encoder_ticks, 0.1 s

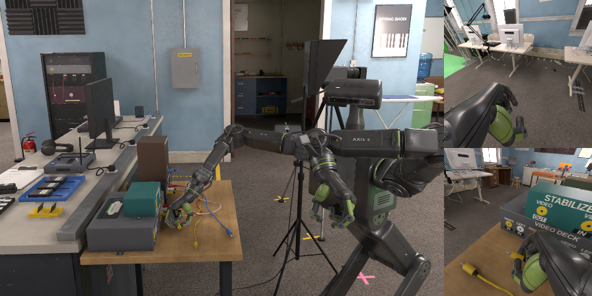R joints 100 59 -118 95 -117 29 -95, 594 -273 864, 16 47 -87, 94 -33 0, 0, tips 19 38 104, 18 60 106, 6 44 62, -10 41 56, -22 42 51. L joints 138 43 -122 106 82 -109 162, 492 330 1106, 51 12 -85, 24 -97 1, 12, tips 17 -27 106, 18 -66 108, 6 -43 74, -10 -40 66, -21 -39 59. Torso joints 347. Base. Camera 1103 895 1516, -49 -83 -26, -86 51 -1
3181,2715,707,3127,713,2382,971,0,19,38,104,18,60,106,6,44,62,-10,41,56,-22,42,51,3619,2537,660,3256,2979,811,3886,12,17,-27,106,18,-66,108,6,-43,74,-10,-40,66,-21,-39,59,347,0,0,2048

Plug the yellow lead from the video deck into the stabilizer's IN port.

3181,2727,746,3199,593,2510,1163,0,20,50,97,21,47,99,6,45,61,-10,43,56,-22,42,50,3618,2537,660,3256,2978,812,3885,12,17,-27,106,18,-66,108,6,-43,74,-10,-40,65,-21,-39,59,347,0,0,2048
